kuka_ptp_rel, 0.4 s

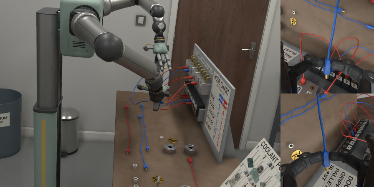R joints 89 73 -120 124 -21 6 62, 444 -160 192, 23 70 -67, 23 63 74, 8, tips 0 -16 129, 23 78 145, 0 9 128, -23 84 143. L joints 106 47 -107 124 -62 4 94, 464 123 271, 11 -28 -95, -26 92 -30, 7, tips 0 15 127, 23 -88 141, 0 -10 130, -23 -87 141. Torso joints 885. Base. Camera 234 -1781 818, 7 94 -34, 100 -4 9

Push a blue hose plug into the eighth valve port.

R: PTP_REL {A1 -10.17, A2 -17.68, A3 2.04, A4 -23.41, A5 12.41, A6 16.20, A7 -5.92}
R: GRIP(0.0)
L: PTP_REL {A1 4.05, A2 -15.10, A3 -4.06, A4 -18.71, A5 -7.05, A6 9.81, A7 -18.72}
L: GRIP(0.0)
